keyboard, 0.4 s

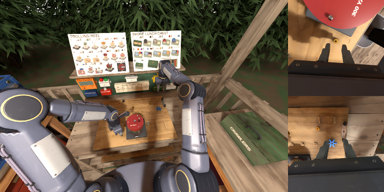R 145 539 626, 1 100 0, 98 0 22, 38. L -167 642 304, 6 100 3, 46 -1 -89, 31. Base. Camera 723, 0 70 71, 100 0 0

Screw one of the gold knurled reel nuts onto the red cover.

L> d1 f6
